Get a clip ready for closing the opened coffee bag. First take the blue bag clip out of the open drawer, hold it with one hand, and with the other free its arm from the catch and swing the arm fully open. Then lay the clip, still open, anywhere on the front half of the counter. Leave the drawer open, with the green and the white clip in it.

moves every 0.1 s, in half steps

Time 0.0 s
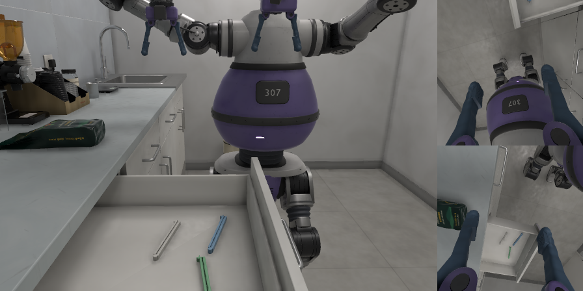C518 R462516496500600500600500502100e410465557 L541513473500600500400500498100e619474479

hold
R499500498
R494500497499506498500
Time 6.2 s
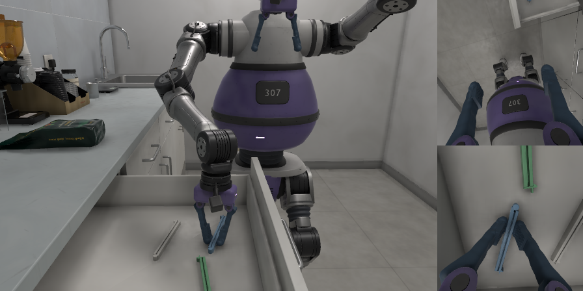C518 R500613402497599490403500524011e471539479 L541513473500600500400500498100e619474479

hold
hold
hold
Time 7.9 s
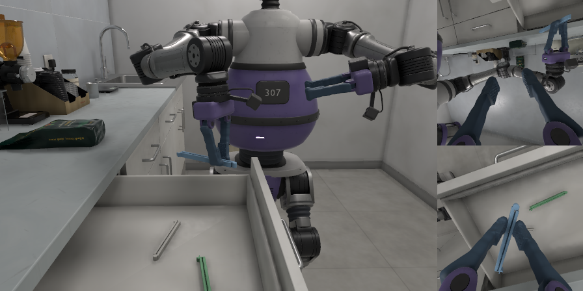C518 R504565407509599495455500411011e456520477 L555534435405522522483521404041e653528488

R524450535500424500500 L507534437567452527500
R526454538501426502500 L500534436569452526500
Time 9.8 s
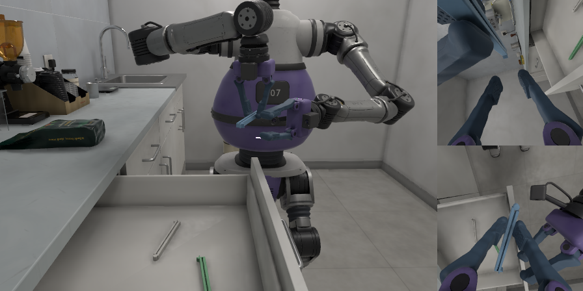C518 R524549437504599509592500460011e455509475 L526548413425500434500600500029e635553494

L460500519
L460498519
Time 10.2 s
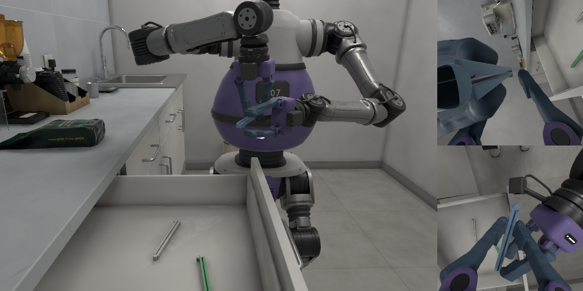C518 R524549437504599509592500460011e455509475 L518548417425500434500600500029e629556494

L492500502
hold
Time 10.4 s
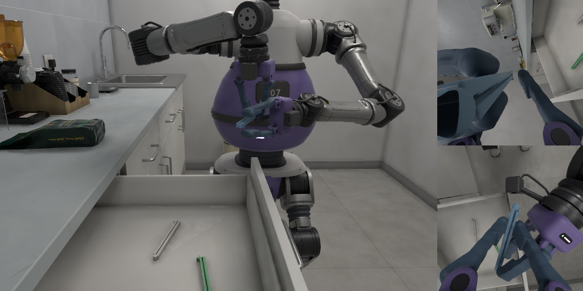C518 R524549437504599509592500460011e455509475 L517548417425500434500600500029e628555494

hold
L500500500500500500471
hold
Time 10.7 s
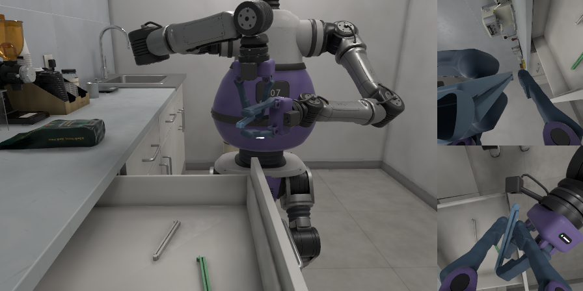C518 R524549437505599509592500460011e455509475 L517548417425500434500600500029e628555493

hold
hold
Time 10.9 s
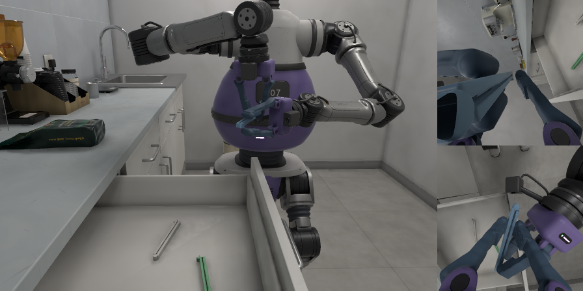C518 R524549437505599509592500460011e455509475 L517548417425500434500600500010e628555493

hold
hold
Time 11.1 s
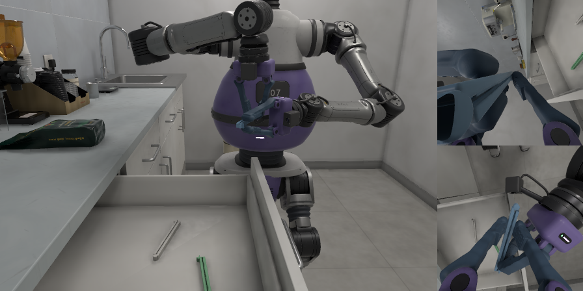C518 R524549437505599509592500460011e455509475 L517548417425500434500600500009e628555494

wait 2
R500500500500500500510
R500500500500500500508
hold
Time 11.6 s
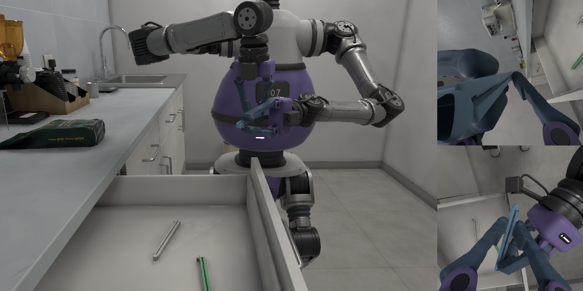C518 R524549437505599509592500460011e455509475 L517549417425500434500600500009e628555494

hold
hold
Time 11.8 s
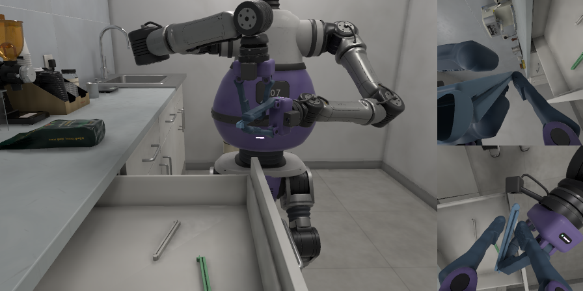C518 R524549437505599509592500460019e455509475 L517549417424500434500600500009e628555494

hold
R499488498
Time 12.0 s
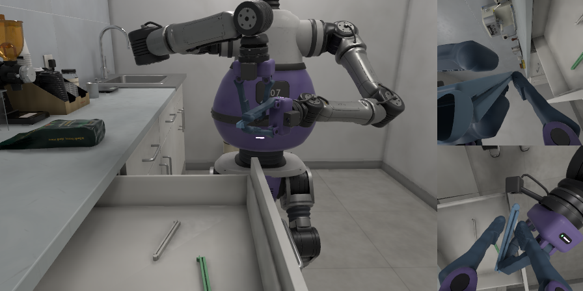C518 R524549437505599509592500460019e455509475 L517549417424500434500600500009e628555493

R497470499e501474497
R488454491498500501500e496454500 Le497502504
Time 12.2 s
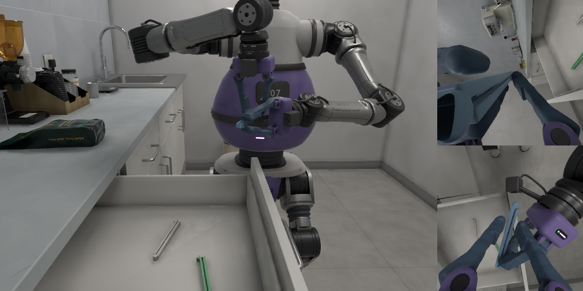C518 R524546437505599509592500460019e455506475 L517549417425500434500600500009e628556493

R472444474496500502500e493450504
R464452451495500503510e501462502 Le497500504
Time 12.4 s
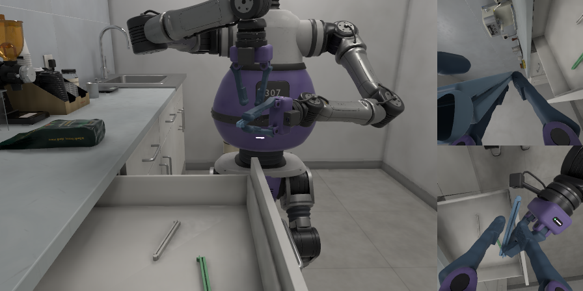C518 R521540435504600508592500460019e454501476 L517548417424500434500600500009e628556493

R465476428493500504500
R473496417491500505500
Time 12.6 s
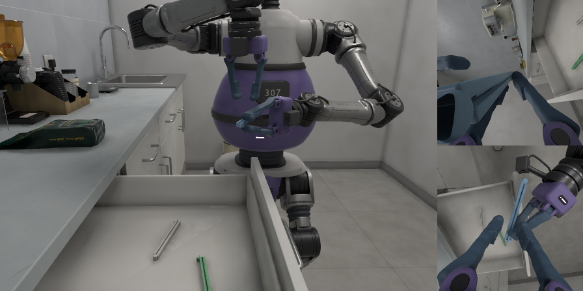C518 R517536427503600506592500460029e456498475 L517548417425500434500600500009e628556494

R477512417489500506500
R483524432491500505500
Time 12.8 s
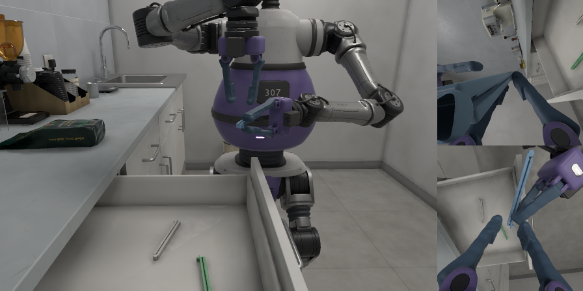C518 R514537418501600502592500460029e460498474 L517549417425500434500600500009e628556494

R493544458
R498552480
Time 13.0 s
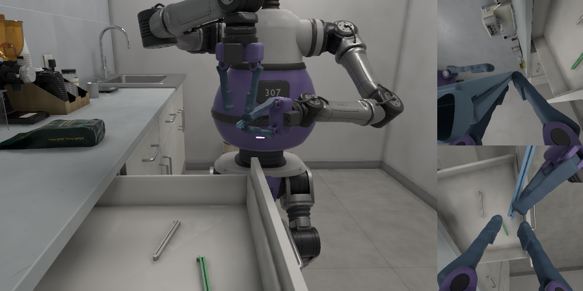C518 R513542413500600501591501460029e463499473 L517548417425500434500600500009e628556494

R502544495
R502532504
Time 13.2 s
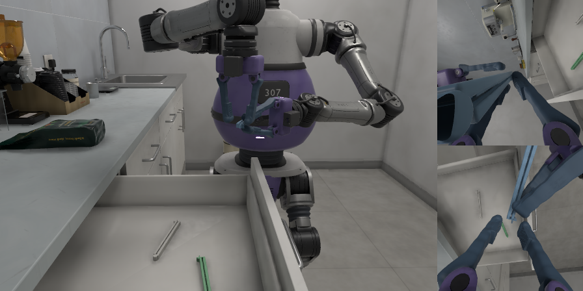C518 R513547412500600501592501460029e463501473 L517549417425500434500600500009e628556494

R502520504
R501512502
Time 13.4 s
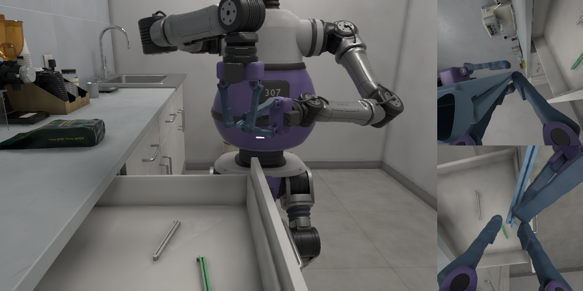C518 R513549412500600500592500460029e462503473 L517548417425500434500600500009e628556494

hold
hold
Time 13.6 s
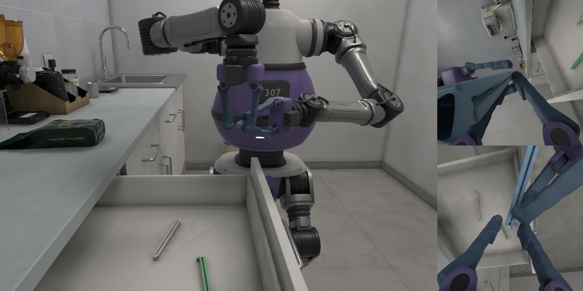C518 R514550412500600500592500460029e462503473 L517548417425500434500600500009e628556494

R500500500499500498471
hold
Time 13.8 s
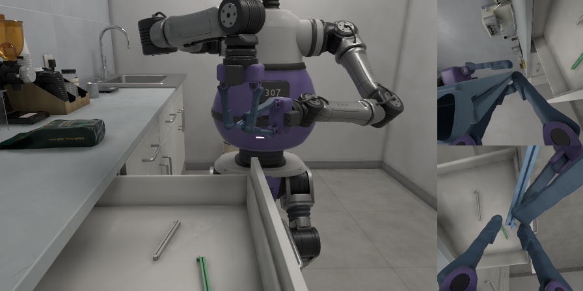C518 R514550412500600500592500460029e462503473 L517548417425500434500600500009e628556494

R500500500500500500500
hold
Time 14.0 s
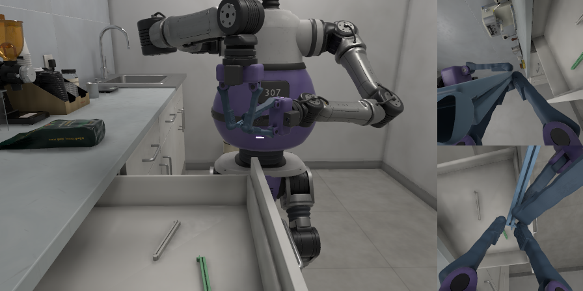C518 R513550412500600500592500460016e462503473 L517548417425500434500600500009e628556494

hold
hold
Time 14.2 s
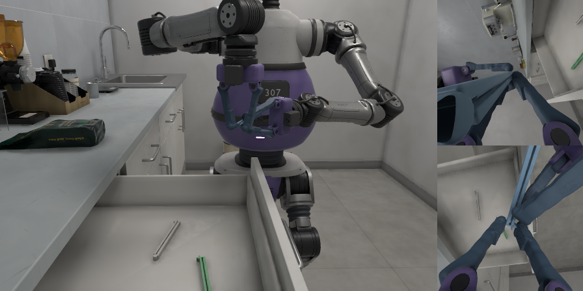C518 R513550412500600500592500460016e462503473 L517548417425500434500600500009e628556494

R498500501500514500500
R497500499500528500500
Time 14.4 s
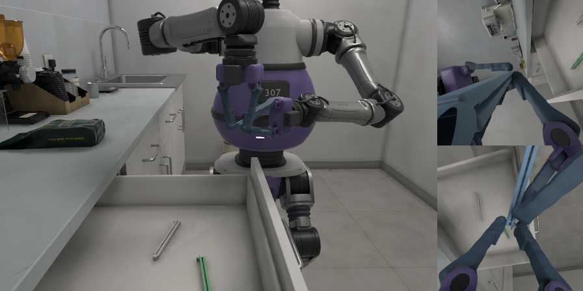C518 R513550412500600500588500453016e462503473 L517548417424500434500600500009e628556494

R497500499500534500500
R497500499500536500500
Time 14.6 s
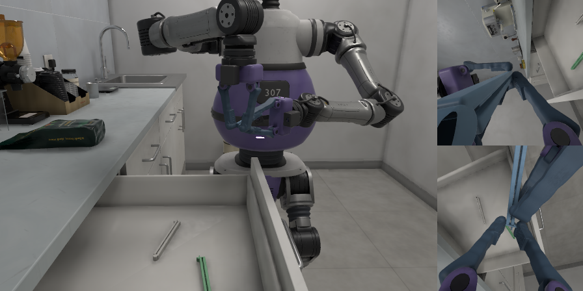C518 R513550412500600500582500442016e462503473 L517548417424500435500600500009e628556494

R496500500500536500500
R496498500500536500500
